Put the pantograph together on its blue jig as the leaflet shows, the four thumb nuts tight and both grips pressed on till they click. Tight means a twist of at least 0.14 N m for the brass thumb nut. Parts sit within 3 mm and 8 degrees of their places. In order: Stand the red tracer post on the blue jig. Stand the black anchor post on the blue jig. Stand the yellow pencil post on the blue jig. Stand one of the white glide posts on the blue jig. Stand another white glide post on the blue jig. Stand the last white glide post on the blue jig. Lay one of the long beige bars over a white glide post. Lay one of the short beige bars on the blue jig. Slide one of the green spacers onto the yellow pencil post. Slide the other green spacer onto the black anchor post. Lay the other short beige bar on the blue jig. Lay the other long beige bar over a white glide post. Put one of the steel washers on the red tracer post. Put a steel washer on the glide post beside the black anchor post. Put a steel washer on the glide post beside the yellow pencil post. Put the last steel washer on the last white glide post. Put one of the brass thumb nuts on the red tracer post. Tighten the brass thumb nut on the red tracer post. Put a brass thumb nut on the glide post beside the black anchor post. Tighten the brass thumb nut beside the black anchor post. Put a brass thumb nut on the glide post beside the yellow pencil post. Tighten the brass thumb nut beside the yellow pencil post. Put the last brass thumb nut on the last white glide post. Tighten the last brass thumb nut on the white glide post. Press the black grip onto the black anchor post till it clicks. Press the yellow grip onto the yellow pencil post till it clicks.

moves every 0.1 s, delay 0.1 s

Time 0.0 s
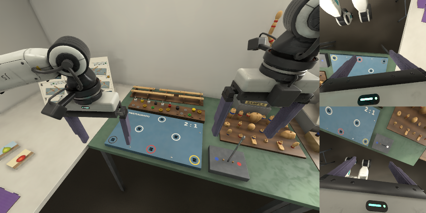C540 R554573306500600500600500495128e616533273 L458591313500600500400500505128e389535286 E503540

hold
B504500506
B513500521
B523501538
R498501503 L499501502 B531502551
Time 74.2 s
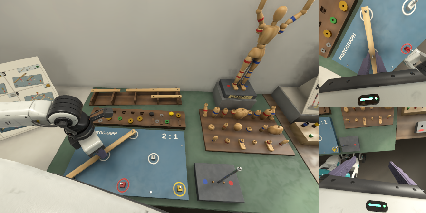C550 R596569254500600500596500472128e632531195 L443631297500600500566500425019e373548277 E516550

hold
L500501500e500497502
hold
hold
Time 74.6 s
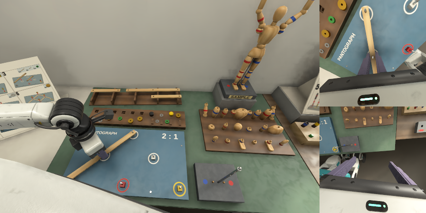C550 R596569254500600500596500472128e632531196 L443632297500600500566500425019e373548277 E516550

hold
L500501500500500500519
hold
hold
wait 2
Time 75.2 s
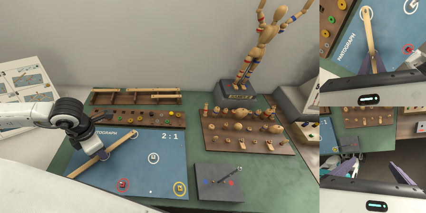C551 R598569257500600500596500473128e635531199 L445632299500600500567500426020e375548278 E516550

hold
L500498500
L500490500
L500480502
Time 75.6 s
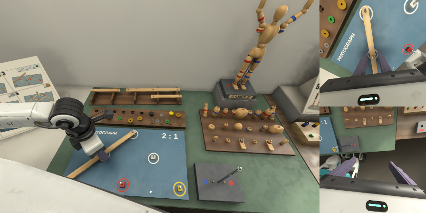C551 R598569257500600500596500473128e635531199 L445633299500600500567500426038e375548278 E516550

L498472510500503500500
L495469520501507501500
L492475534501509501500
L490483546501510501500
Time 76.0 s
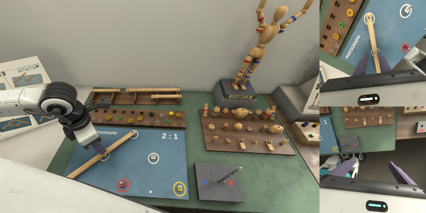C551 R598569257500600500596500473128e635531199 L444621303500600501563501422038e374545277 E516550

L489489551501511501500
L489493551502511501500
L489495552502511501500
L489497552502511501500
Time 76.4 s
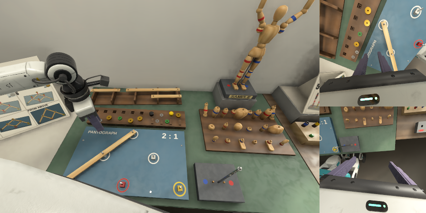C551 R598569257500600500596500473128e635531199 L439616324499600502549503413038e376545282 E516550

L489499552503511501500
L488500552503511501500
L488501553503511501500e517501520
L489503553503511501500e519503520
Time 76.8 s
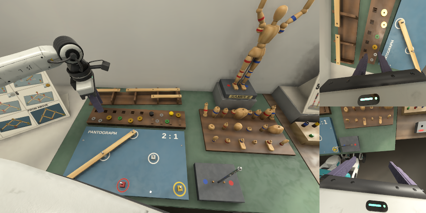C551 R598569257500600500596500473128e635531199 L433615350499600505532505405038e385548292 E516550

L489504553503511501500e522505521
L489507552503511501500e525504522
L489510552504511501500
L489514550503510501500
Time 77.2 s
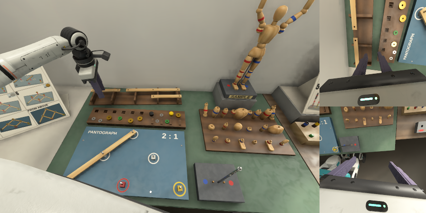C551 R598569257500600500596500473128e635531199 L428617373499600508515508402038e396550302 E516550

L491518541503509501500
L493522530503508501500
L496520517503505501500
L499516507
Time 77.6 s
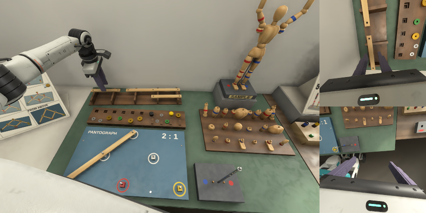C551 R598569257500600500596500473128e635531199 L425624388501600510503510401038e406552308 E516550

L499510502
L499505500
hold
hold
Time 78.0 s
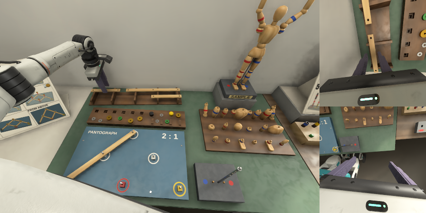C551 R598569257500600500596500473128e635531199 L425629390500599511502511401038e408554309 E516550

hold
L497501499499500500500
L495503498498500500500
L497505499498500500500
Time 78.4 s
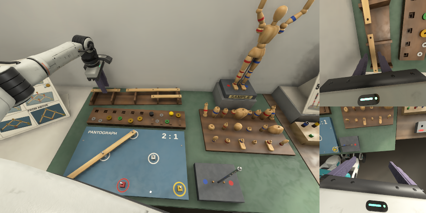C551 R598569257500600500596500473128e635531199 L424629389500599511502511401038e408554309 E516550

L499506500
L500505500
L500504500
hold
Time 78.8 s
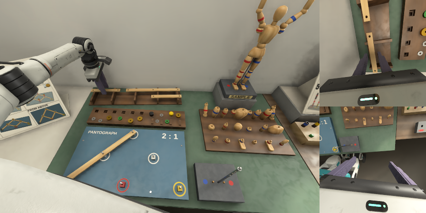C551 R598569257500600500596500473128e635531199 L423631389500600509502509400038e410554310 E516550

hold
L500500500500500500462
hold
hold
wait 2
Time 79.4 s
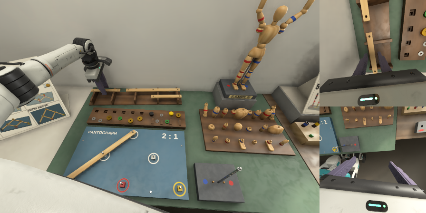C551 R598569257500600500596500473128e635531199 L423632389500600509502509400019e410554310 E516550

hold
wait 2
L500489500
L501479498
L507475487500497500500
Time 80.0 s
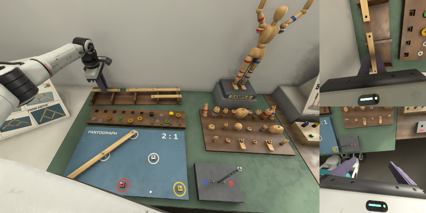C551 R598569257500600500596500473128e635532199 L423630389500600509502509400019e409554310 E516550

L514476475499494500500
L519480464498492500500
L523486457498491499500
L525490453498491499500
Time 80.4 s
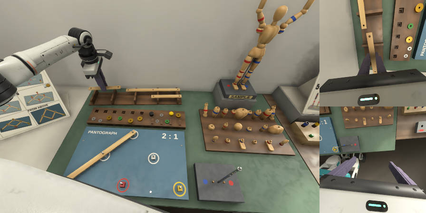C551 R598569257500600500596500473128e635532199 L429620380499600509510509401019e399551305 E516550

L525492452497491499500
L526495453497491499500
L526497453497491499500
L526497453498491500500
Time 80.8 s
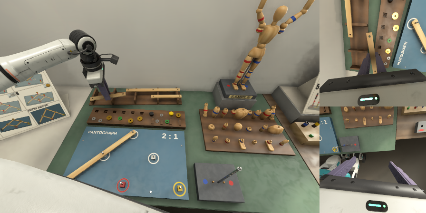C551 R598569257500600500596500473128e635532199 L440616359498600507523508403019e391550298 E516550

L526498452498491500500
L526499452498491499500
L526500453498491499500
L526500453497492499500
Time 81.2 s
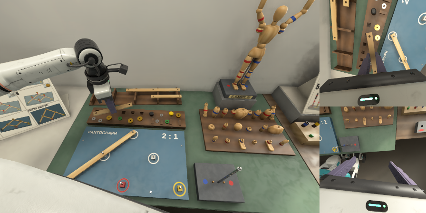C551 R598569257500600500596500473128e635532199 L453614336498600506538506408019e389551296 E516550

L526501453497492499500
L526502453498491499500
L526503453498491499500
L526503453498491499500
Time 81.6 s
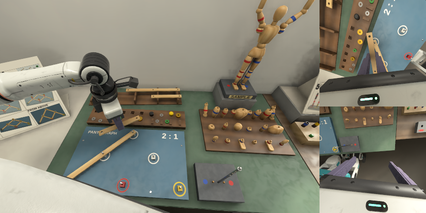C551 R598569257500600500596500473128e635531199 L464615315499600503550504413019e393555298 E516550

L526505454498491499500
L526507454498491499500
L525508455499492500500e530517514
L521511462499493500500e529517510
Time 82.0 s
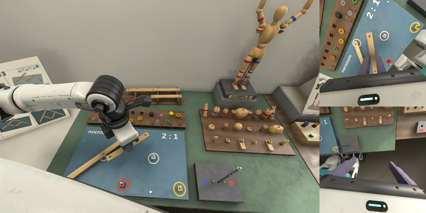C551 R598569257500600500596500473128e635531199 L474617297499600501560501420019e401561302 E516550

L517514471499493499500
L509515483
L503514495
L500509500
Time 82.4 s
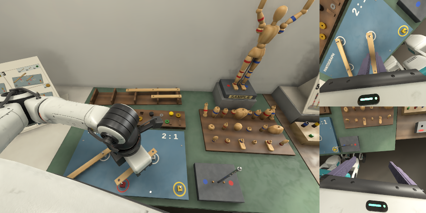C550 R596568254500600500596500472128e632530196 L480622282500600501566501425019e409568303 E516550

L500504500
hold
hold
hold
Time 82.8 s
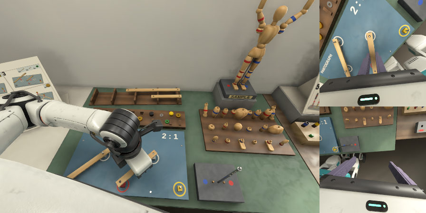C550 R596568254500600500596500472128e632531196 L480624282500600500566500425019e409569303 E516550

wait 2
L499502500
L499504500
L499506500
L500508500
L500513499
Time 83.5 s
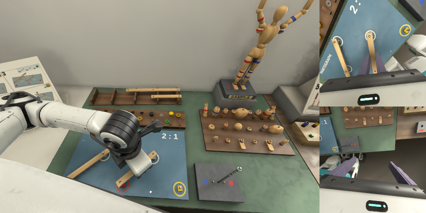C550 R596568254500600500596500472128e632530196 L480626282500600500566500425019e408569302 E516550

L500516499
L500512501500499500500
L500506501
L500502500
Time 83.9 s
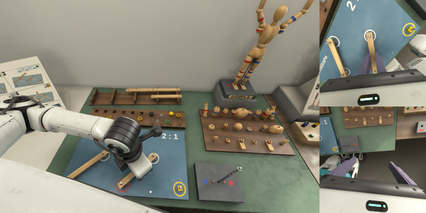C550 R596568254500600500596500472128e632531196 L480631282500600500566500425019e407571300 E516550

L500501499
hold
hold
L500501500500500500515
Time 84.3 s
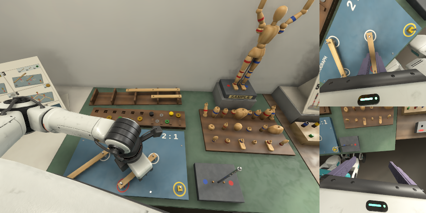C550 R596568254500600500596500472128e632531196 L480632282500600500566501425019e407571300 E516550

L500501500500500500512
hold
hold
L500494500
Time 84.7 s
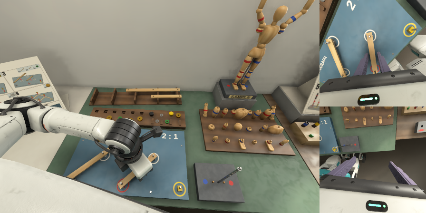C551 R598569257500600500596500473128e635532199 L481633284500600500567501426034e409572301 E516550

L500484500
L502475503501502498500
L505470509503506496500
L510471519505510493500
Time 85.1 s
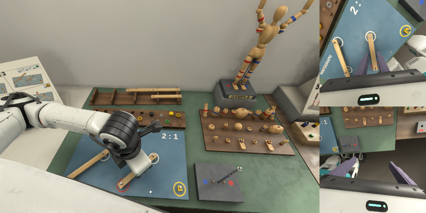C550 R596568254500600500596500472128e632530196 L481622284503600503563500422031e407567303 E516550

L515477530506513491500
L519484536506514490500
L521490539506514490500
L521493540506514489500
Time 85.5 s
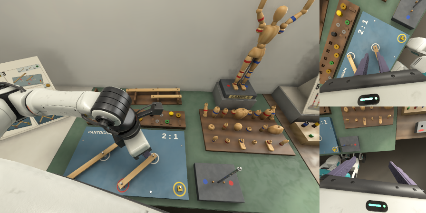C550 R596568254500600500596500472128e632530196 L488615297517598509548499412031e404562303 E516550

L521496540505514488500
L521499539505514488500
L522501539505513488500
L522504538504513488500
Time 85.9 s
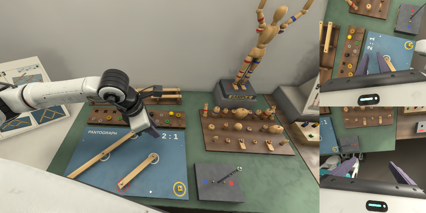C550 R596568254500600500596500472128e633531196 L498614316538592510526500403031e399560301 E516550

L521507537503514487500
L520511536502514487500
L519516534501514487500
L516520527501513488500
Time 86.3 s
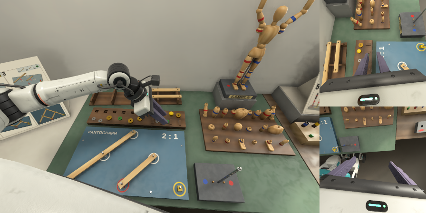C550 R596568254500600500596500472128e632531196 L506617331553584503507500400031e400563300 E516550

L511524516501511490500
L507523508500507493500
L503520503500503497500
L501514500
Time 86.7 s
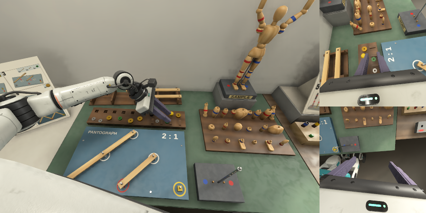C550 R596568254500600500596500472128e632531196 L511627337564577495493500400031e405569300 E516550

L500507499
hold
L500501499
hold
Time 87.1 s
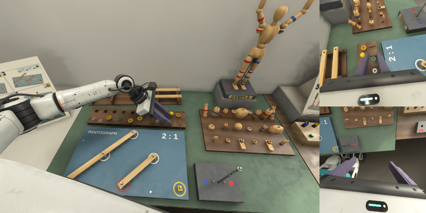C550 R596568254500600500596500472128e632531196 L511629337564577495492500400031e405571299 E516550

hold
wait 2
L499505500
L499511500
L500509500
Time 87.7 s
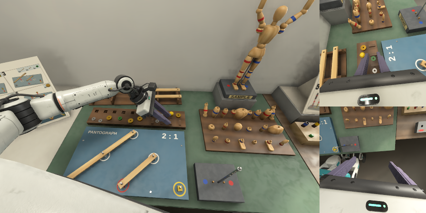C550 R596568254500600500596500472128e632531196 L510631337564577495493500400031e405571299 E516550

L500504500
L500502500
hold
hold
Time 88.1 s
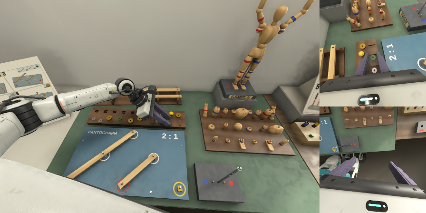C550 R596568254500600500596500472128e632530196 L511633337564577495492500400031e406572299 E516550

L500500500500500500469
hold
hold
hold
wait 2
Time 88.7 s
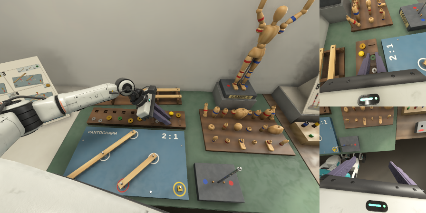C550 R596568254500600500596500472128e632530196 L511633337564577495492500400019e406572299 E516550

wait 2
L500489500
L500478499
L500468494500502500500e493485505
L501463485500503499500
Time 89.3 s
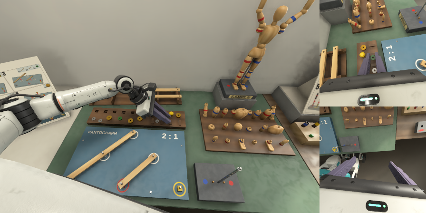C550 R596568254500600500596500472128e632531196 L511626337564577495492500400018e404568300 E516550

L503469470500505500500
L506477455500506500500
L507485448499507500500
L506491446499507500500
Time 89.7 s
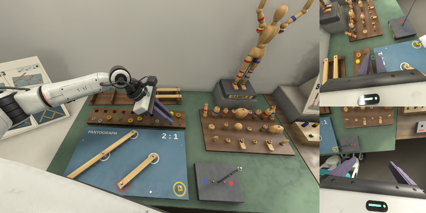C551 R598569257500600500596500473128e635531199 L513615324564577492486501401018e401565300 E516550

L506495445499507500500
L507497445499507500500
L507500445499507500500
L506503445500507500500
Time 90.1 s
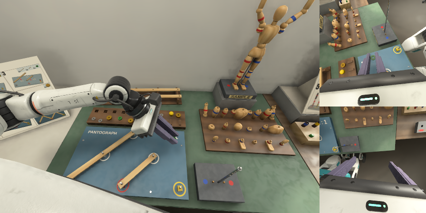C551 R598569257500600500596500473128e635531199 L516613302562577486477500403018e400567299 E516550

L506506445500507500500
L506509447499507500500
L505514456499506500500e510514497
L504517467500504500500e508513496
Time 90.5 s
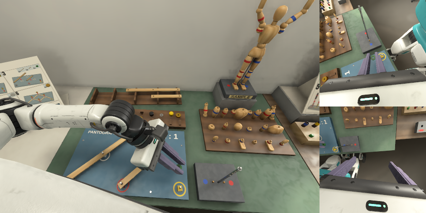C551 R598569257500600500596500473128e635531199 L519615278561577479467500405018e404572298 E516550

L502517481500503500500
L501515494
L500510500
L500504500
